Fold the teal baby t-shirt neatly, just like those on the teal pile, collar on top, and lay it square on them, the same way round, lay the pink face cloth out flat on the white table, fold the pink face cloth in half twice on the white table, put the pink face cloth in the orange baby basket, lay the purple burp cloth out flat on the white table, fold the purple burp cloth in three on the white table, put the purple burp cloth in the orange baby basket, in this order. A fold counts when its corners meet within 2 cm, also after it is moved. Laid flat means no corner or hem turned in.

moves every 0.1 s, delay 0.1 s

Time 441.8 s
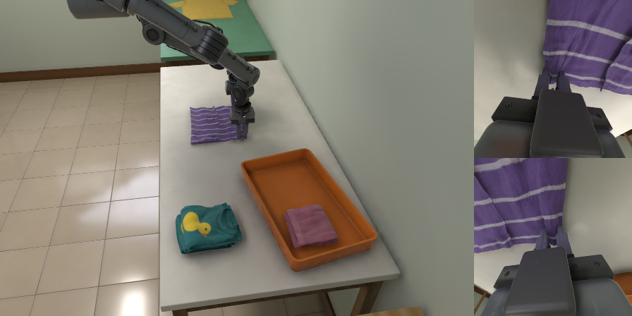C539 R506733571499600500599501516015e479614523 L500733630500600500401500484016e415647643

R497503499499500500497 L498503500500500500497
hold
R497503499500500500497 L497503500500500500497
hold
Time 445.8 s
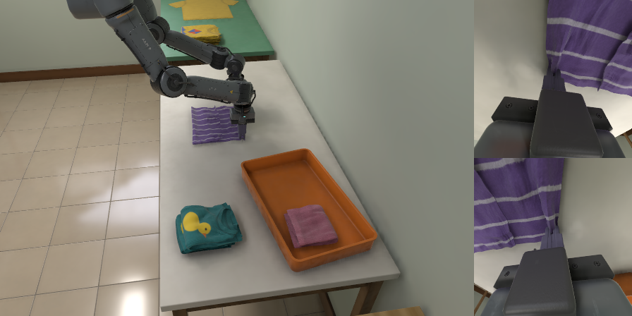C539 R506733571499600500599501515003e445643523 L500733630500600500401500484003e415647643

Re483507507
Re484506508
Re484505508
Re486504509
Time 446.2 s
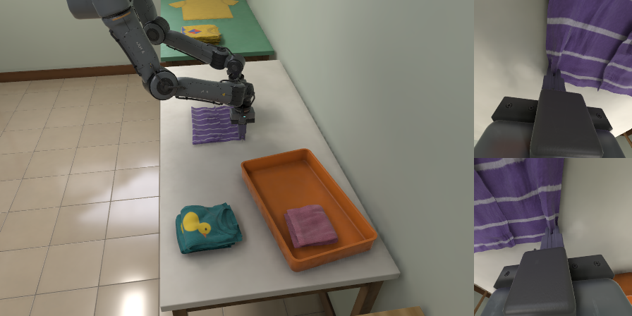C539 R506733571499600500599501516003e437646526 L500733630500600500401500484003e415647643

R499502500500500499500e488503507
R499500500500500498500e491502502 L498501500
R499498500500499498500 L498499500500500499500
R500496499500500498500 L498497500500500498500
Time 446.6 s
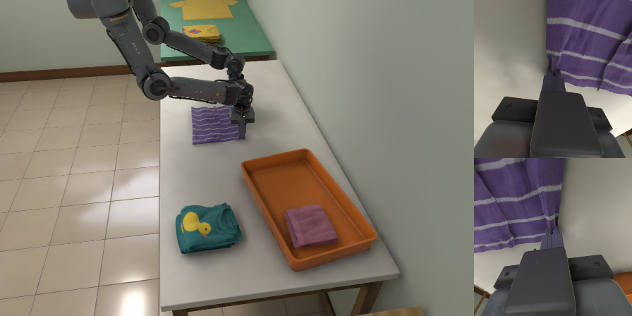C539 R505733571500600500599500515003e432648529 L500733630500600500401500484003e415647643

R500495499500500497500 L499495500501500497500
R500494500501500497500 L500494500501500497500
R499493501501500497500 L499494500500500497500
R499493500500500497500 L499492500500500497500
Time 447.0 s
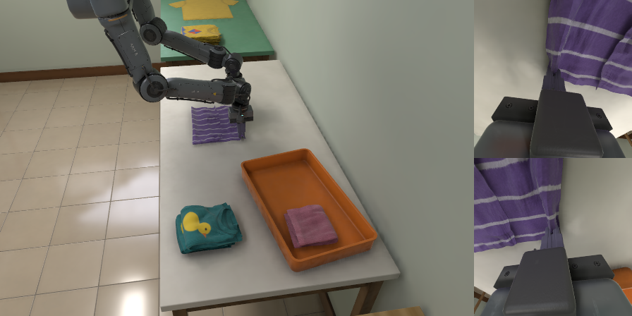C539 R505731571504600501599496516003e430649527 L499731630504600501401504484003e412648644

R498493499500500496500 L498492500501500496500
R499491499501500495500 L497492499501500496500
R497490500501500495500 L497490499501500495500
R497489500501500494500 L496488500501500493500
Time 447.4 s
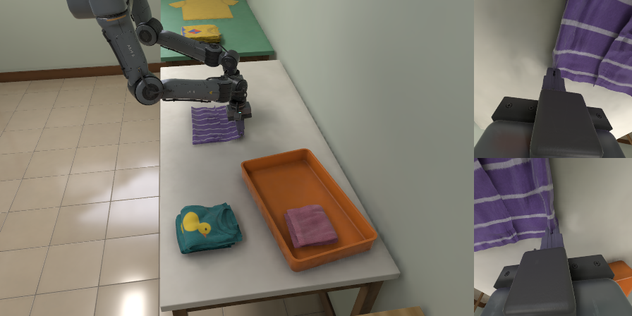C539 R505728571510599501598490516003e426649523 L498728630510599502402510484003e407649645

R496487499502500492500 L495487500501500492500
R492485498502500489500 L492486499502500490500
R489484498502500488500 L489485498502501488500
R486484498502500487500 L486484498502501487500
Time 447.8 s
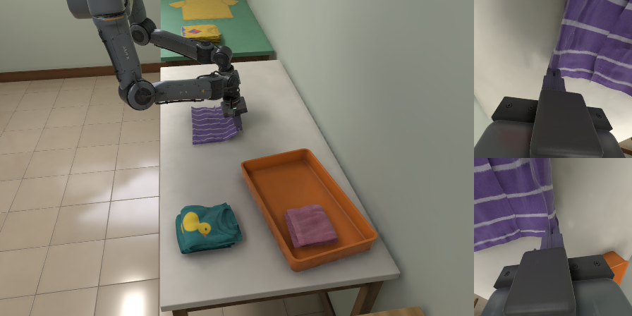C539 R503722571523597503596477515003e420650514 L496722630522597504404523484003e398651651

R484485499502500486500 L485485498502500486500
R483488498502500486500 L484487496502500486500
R482490498503500487500 L483489496502500487500
R481491497503500487500 L481491497502500487500e486493527
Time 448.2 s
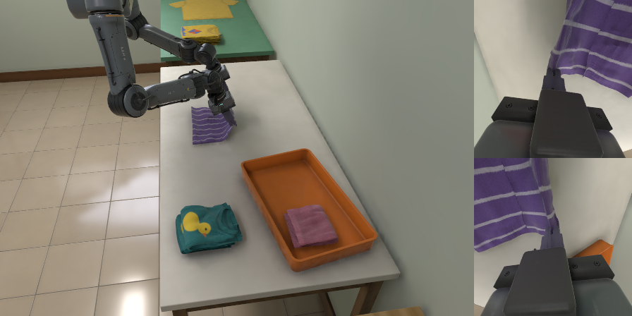C539 R496715570542590506589457514003e420646496 L489715628542590507411543486003e387649664

R480492497502500487500 L480493498502500486500
R480496496502500487500 L479496497502500486500
R481499496502500486500 L481499498503500487500
R482502496502500486500 L482502498503500487500
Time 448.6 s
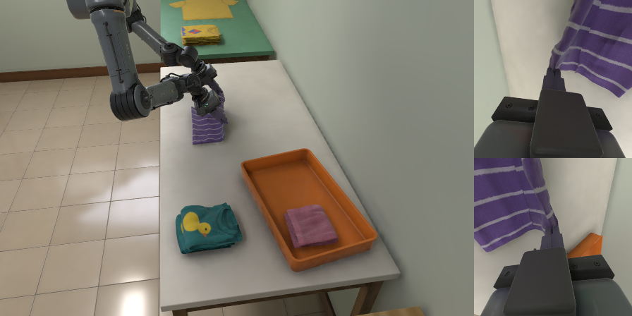C539 R487712569559580510579440513003e425641486 L481711627560580509421560487003e381646674

R482505497502501487500 L482505498502500487500
R483507497501501487500 L483507498502500487500
R484507498501501488500 L484507498502500488500
R486508497502500489500 L485509497502500489500
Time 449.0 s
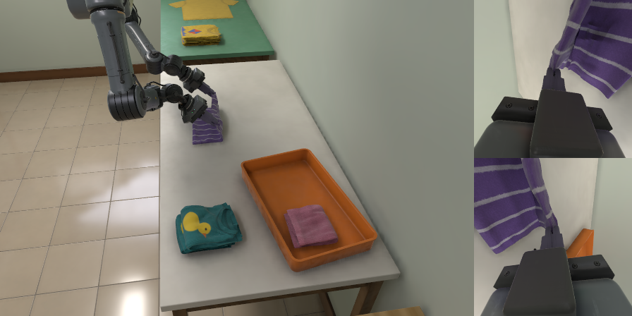C539 R479713567574566512565425511003e421643488 L473713626574566512435575490003e376645674

R487510498502500489500 L487510498502500489500
R488511498501500490500 L488510497501500490500
R489510499502500491500 L489510499501499491500
R492510499502500492500 L492510499501500493500
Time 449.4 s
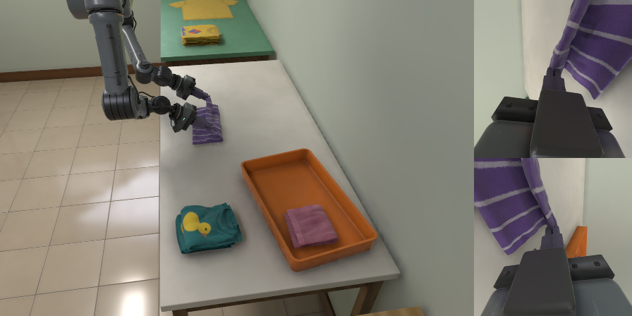C539 R473717566584553514552415509003e414645493 L466717625584553513448585492003e372646670

R493509498501500494500e486504512 L493509498501500494500
R495507500500500496500e485503510 L494508500501500495500
R495507499500500497500e487503508 L495507499501500496500
R496506499501500497500e490503508 L497506499501500497500
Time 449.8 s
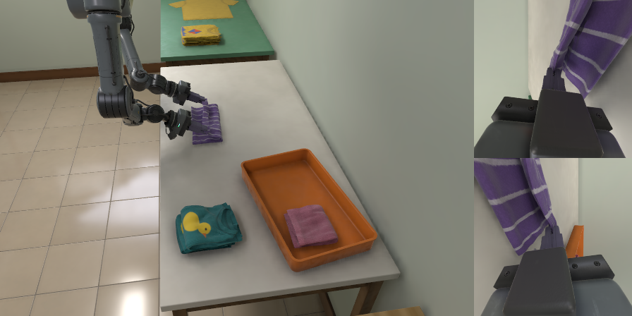C539 R469721566589544514543410507003e409647498 L463721625589544514457590493003e371647665

R497505499501500497500e491502508 L498505499500500498500
R498505500500500497500e491502507 L497505500500500498500
R498505500500500498500e492502507 L498505500500500498500
R498504499500501498500 L498505500500500498500
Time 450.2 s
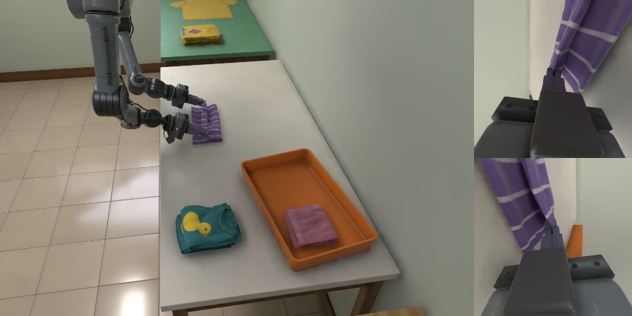C539 R468724566591540515539408507003e404648501 L462724625591540514461592494003e371648662

R498504499 L499503500501500498500
R499502501500500499500
L500501500
hold
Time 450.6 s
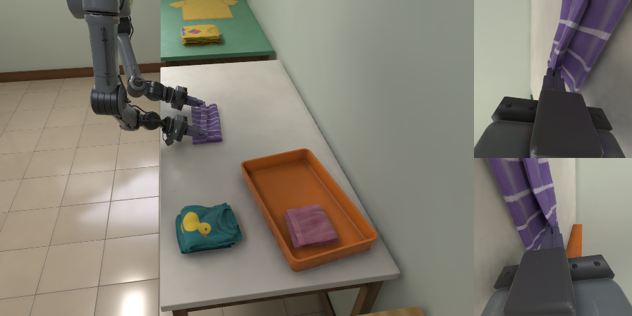C539 R467725565592538514537407506003e403648503 L461725625592538515463593495003e371648660

hold
hold
R500500499500500500535 L500500500500500500535
hold
L500499500
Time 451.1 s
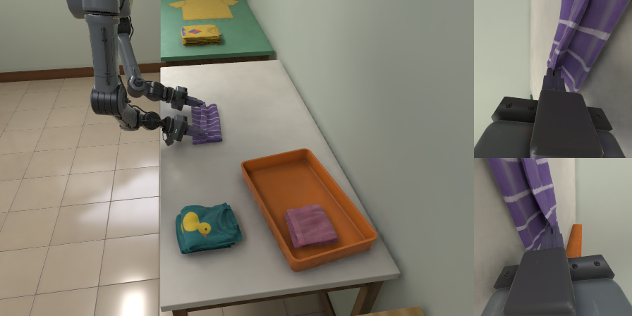C539 R467725565592538514537407506003e403648503 L461725625591538515463593495003e371648660

hold
L500500500
hold
hold
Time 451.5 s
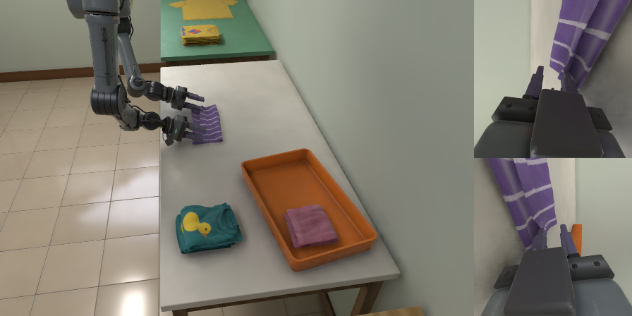C539 R467725565592538514537407506037e403648503 L461725625591538515463593495038e371648660

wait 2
R500499500 L500499500
hold
R500499500 L499499500
hold
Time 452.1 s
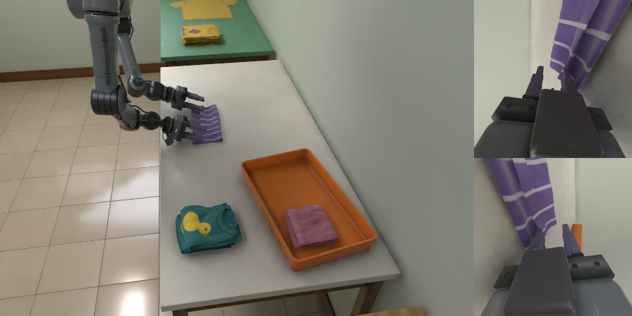C539 R467725565592538514537407506038e403648503 L461725624591538515463593495038e371648660

R499499500 L499499500
R499498500
R498498500 L498498500
R497498499 L497498499
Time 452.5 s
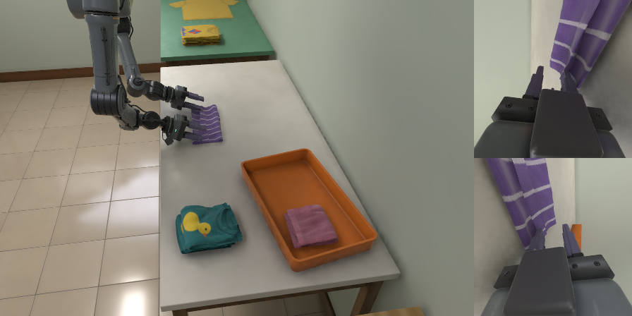C539 R467724565592538514537407506038e403648503 L461725624591538515463593495038e371648661

R493498499500500501500 L493498499
R489498498500500502500 L489497498499500501500
R483497498500500503500e485497492 L483496497499500503500
R478495497500500504500e481495490 L478496497499500504500
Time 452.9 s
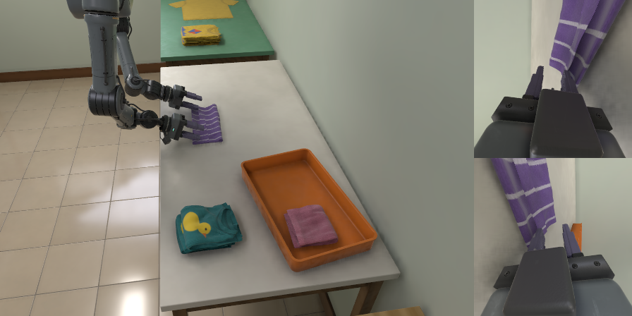C539 R464723565591539514538408506038e401648501 L458723624591538514462592494038e369647662

R475494496499500506500 L474495496499500507500
R475494495498500509500 L474494496499500509500
R480493497498500511500e485491482 L481493497499500511500
R488492498498500512500e488491483 L489492498498500512500
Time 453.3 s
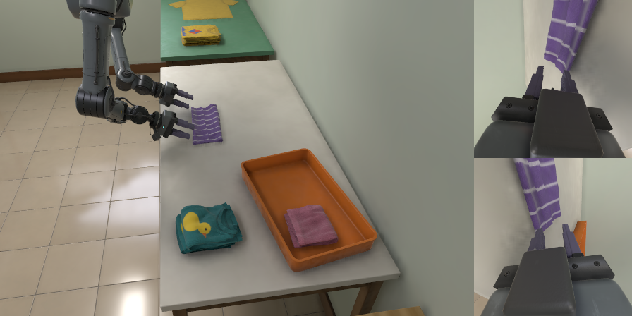C539 R454721563587548514547412508038e395645495 L447721622587548514453588493038e362644666

R496491499498500513500 L495491499498499513500
R500491500498500513500 L499491500498500513500e501496514
R500491500498500512500 L501491500498500512500
R500490501499500511500 L501490501498500512500
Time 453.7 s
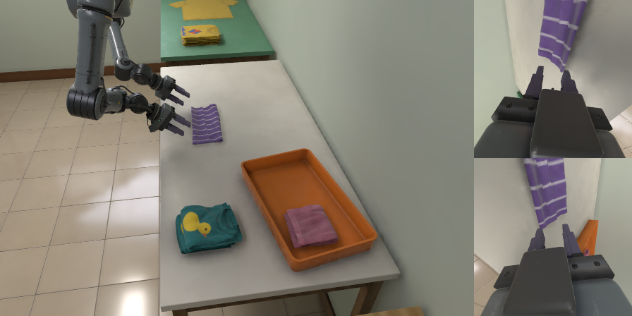C539 R450717562576564512564424510038e392642488 L444717622576564512437577490038e360642672

R502491500499500510500 L502491500498500510500
R503492500498500509500 L503492500499500508500
R504492500498500507500 L503493501499500507500
R503493501499500506500 L503493501499500507500
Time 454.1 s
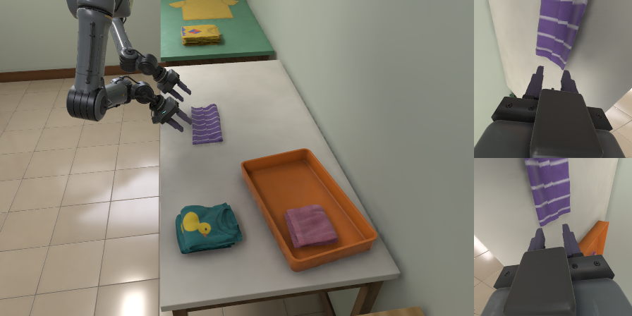C539 R451713563563577510576436512038e394641485 L445713622564576510425565488038e361641676

R503494501500500506500 L504493500499500506500
R504494501500500505500 L504494499499500505500
R503496500499500503500 L503496500499500503500
hold
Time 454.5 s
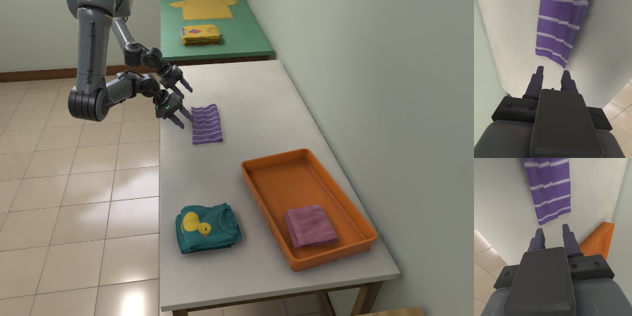C539 R452710563557581509580442513038e396640484 L446710622557581509420558487038e362641676

hold
hold
R500500500
hold
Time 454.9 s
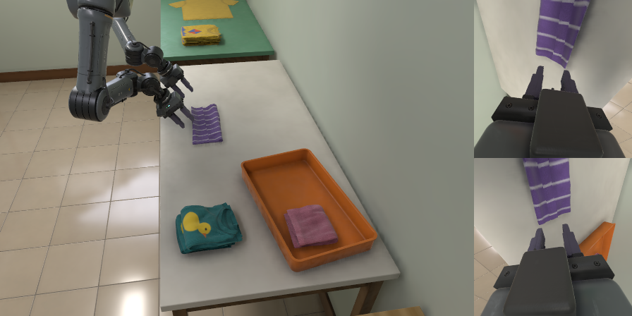C539 R453710563557582509581443513038e396641485 L446710622557582509419557487038e363641676

R501500501500500501462 L501500500500500501462
R505501502500500503500 L504501499500500503500
R509502503499500505500 L508502497499500505500
R512503504499500506500 L511503496499500506500
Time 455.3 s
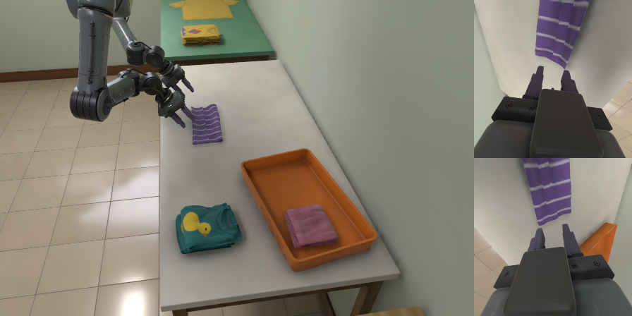C539 R454710564554584509583445513038e396641485 L447710622554584509417555487037e363642676

R514504505499500508500 L512504496499500508500
R516506505499500510500 L513506495498500510500
R518507507498500511500 L516507495498500511500
R519508507498500514500 L518508496498500513500
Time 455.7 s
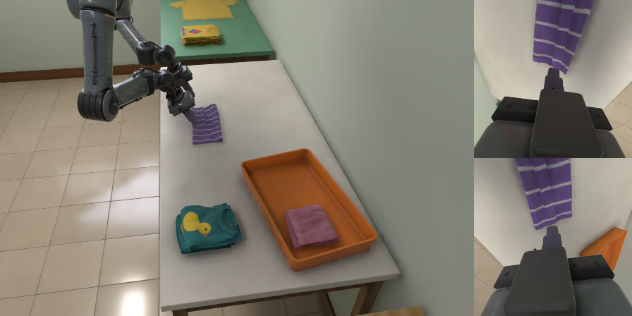C539 R461713566543590507589457514000e401643487 L453713620543590507411543486000e368644673

R520509507498500515500 L518510497498500515500
R519513503497499515500 L517512500498500516500
R518515502498499515500 L516514502497500515500
R517517503498500515500 L516517503497500514500
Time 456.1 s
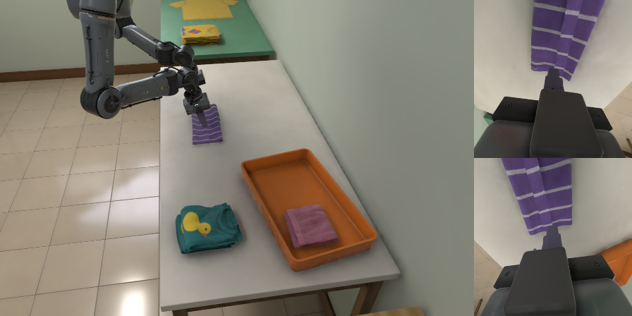C539 R469718568521598503596478516000e398647499 L461718619521598504404521485000e373648662

R514519502498500514500 L515519502498500514500
R512517502498500512500 L512518502498500512500
R506515501498500510500 L506515501498500510500
R501512501499500506500 L501512500499500506500
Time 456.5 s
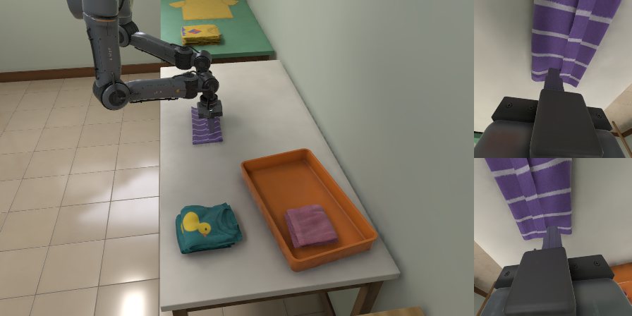C539 R475725569501600500599499516000e400651519 L467726620501600500401501484000e381651646

R500510500 L500509499
R500508499 L499508500
R500506500 L500506500
R500504500 L500505500
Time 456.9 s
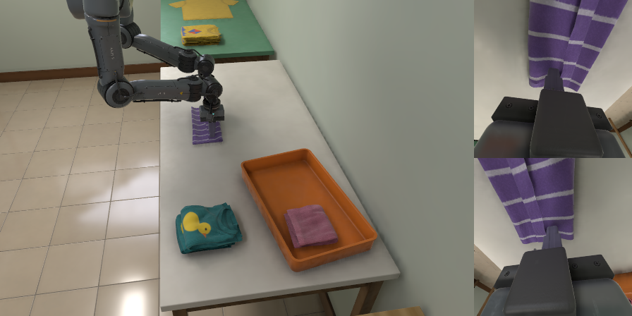C539 R475730569497600499599503516000e402651523 L467730620498600500401498484000e384651642

R500503500 L500503500
hold
L500500500
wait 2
R500503500 L500503500
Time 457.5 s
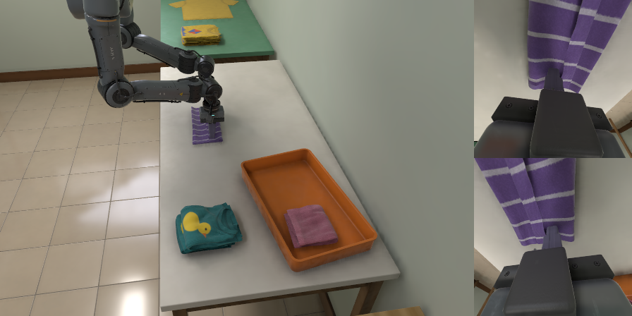C539 R475731569498600500599503516000e402651523 L467731620498600500401498484000e384651642

R500505500 L500506500
R500505500 L500506500
R500504500 L500504500
hold
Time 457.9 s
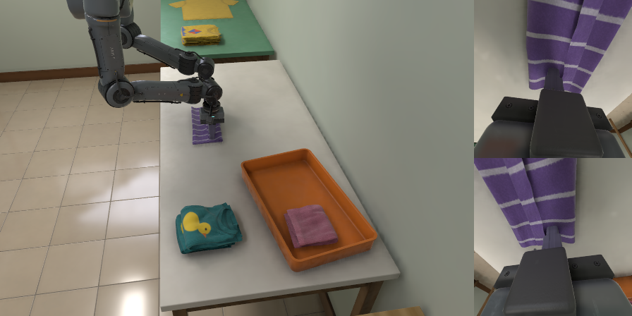C539 R475733569497600499599503516000e403651524 L467733620498600500401498484000e385651641

R500501500 L500501500
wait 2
R496501500500500500540 L496501500500500500540
R492501499500500500540 L492501499500500500540
R488501498500500501540 L488501498500500501540
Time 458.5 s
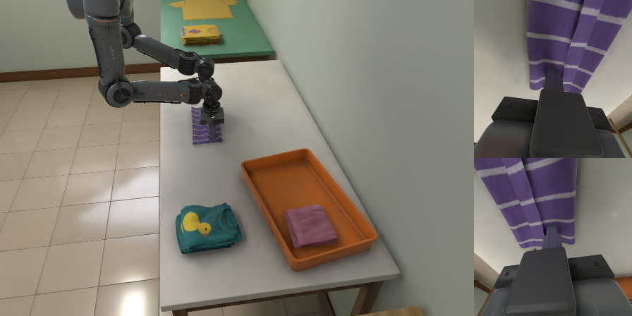C539 R475733569498600499599502516000e402651524 L467733620498600500401498484000e384651641

R487500498500500501540 L486501498500500501540
R488500498500500500540 L487500498500500500540
R489501498500500500538 L489500498500500500540
R493501498 L492501499500500500539
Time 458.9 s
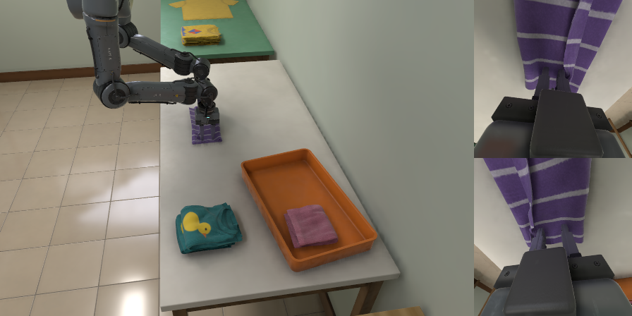C539 R469733568497600499599503516040e399651521 L461733619498600500401498484025e380651643

R497501499 L496501500
R499501499 L498501500
hold
R499501500500500500500
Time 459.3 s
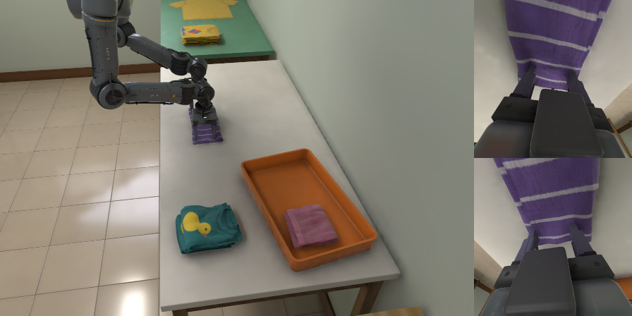C539 R467733568497600499599503516064e397651520 L459733619498600500401498484064e378651643

hold
hold
R500499500 L500500500
R499497499 L499498500
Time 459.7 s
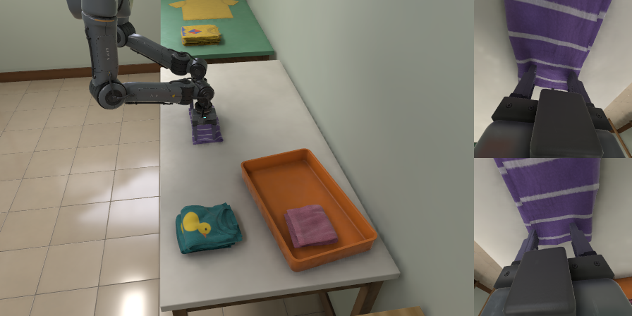C539 R467733568498600499599502516064e397651520 L459733619498600500401498484064e378651643

R500495500 L500494500
R500491500 L500491500
R502486500 L501487500
R502484500500500499500 L502484500500500499500
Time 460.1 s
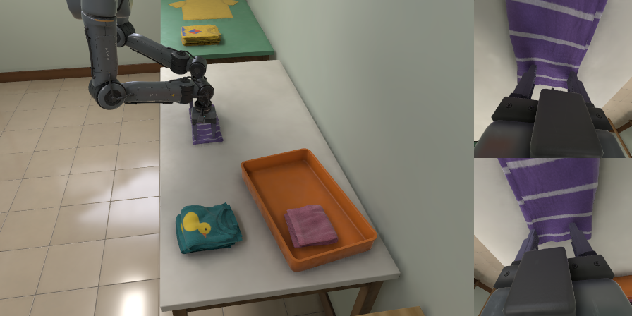C539 R467730568497600499599503516064e397650519 L459730619498600500401498484064e378651644

R503483501 L503482501
R504483501500500499500 L504483501500500499500
R504485501 L504486500
R503490500 L503490500
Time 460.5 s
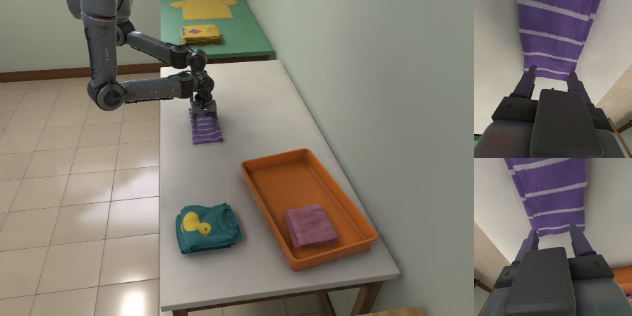C539 R469722568499600500599501516064e397650517 L460722619500600500401500484064e377651648

R502495500 L502494500
hold
hold
hold
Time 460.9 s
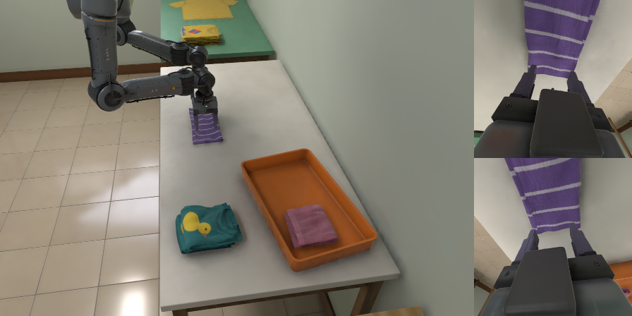C539 R469720568499600499599501516064e397650517 L461720619499600500401499484064e378651648

R501504500500500500466 L501504500500500500466
R502507500 L503508500
R504511501 L504511501
R505513501 L505513501
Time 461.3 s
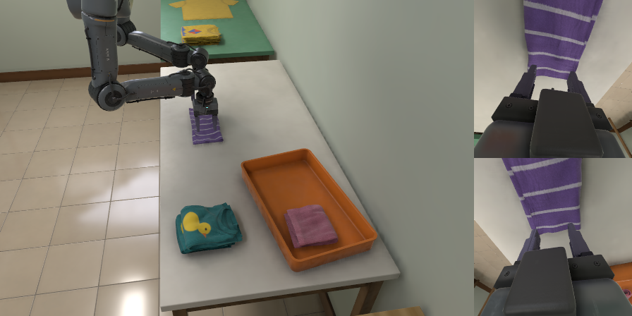C539 R470722568499600499599501516050e397650517 L462722619499600500401499485064e378651647

R505515501 L505515501
R504516501 L504516501
R502515500 L502515500
R500512500 L500512500
